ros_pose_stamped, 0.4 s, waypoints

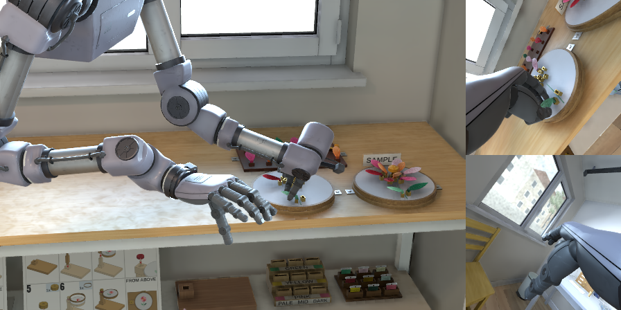R 406 -236 252, 67 -20 -71, 67 -25 70, 96, tips 15 -12 123, 26 105 124, 5 106 125, -16 106 122, -40 102 103. L 396 314 51, -32 -3 -95, 15 -99 -2, 14, tips 15 -33 124, 22 -62 125, 5 -62 125, -12 -43 56, -28 -40 51. Base. Camera 669 -1424 930, -22 89 -41, 97 25 2
right_pose: {position: {x: 0.4058, y: -0.2356, z: 0.2521}, orientation: {x: 0.754, y: 0.536, z: 0.232, w: 0.299}}
right_gripper: {position: 0.0960}
right_thumb: {thumb_x: 0.0150, thumb_y: -0.0120, thumb_z: 0.1231}
right_index: {index_x: 0.0259, index_y: 0.1054, index_z: 0.1244}
right_middle: {middle_x: 0.0050, middle_y: 0.1063, middle_z: 0.1253}
right_ring: {ring_x: -0.0161, ring_y: 0.1062, ring_z: 0.1217}
right_little: {little_x: -0.0397, little_y: 0.1020, little_z: 0.1032}
left_pose: {position: {x: 0.3959, y: 0.3141, z: 0.0512}, orientation: {x: 0.983, y: 0.077, z: -0.163, w: 0.005}}
left_gripper: {position: 0.0144}
left_thumb: {thumb_x: 0.0151, thumb_y: -0.0325, thumb_z: 0.1243}
left_index: {index_x: 0.0218, index_y: -0.0623, index_z: 0.1253}
left_middle: {middle_x: 0.0050, middle_y: -0.0616, middle_z: 0.1247}
left_ring: {ring_x: -0.0118, ring_y: -0.0427, ring_z: 0.0558}
left_little: {little_x: -0.0277, little_y: -0.0398, little_z: 0.0507}
base: {forward: 0.0000, left: 0.0000, turn_left: 0.000}

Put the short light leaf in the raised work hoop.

right_pose: {position: {x: 0.4058, y: -0.2356, z: 0.2523}, orientation: {x: 0.754, y: 0.536, z: 0.232, w: 0.299}}
left_pose: {position: {x: 0.3959, y: 0.3141, z: 0.0492}, orientation: {x: 0.983, y: 0.077, z: -0.164, w: 0.005}}
left_gripper: {position: 0.0165}
left_thumb: {thumb_x: 0.0151, thumb_y: -0.0314, thumb_z: 0.1243}
left_index: {index_x: 0.0218, index_y: -0.0634, index_z: 0.1253}
left_middle: {middle_x: 0.0050, middle_y: -0.0627, middle_z: 0.1248}
left_ring: {ring_x: -0.0116, ring_y: -0.0427, ring_z: 0.0557}
left_little: {little_x: -0.0274, little_y: -0.0395, little_z: 0.0509}
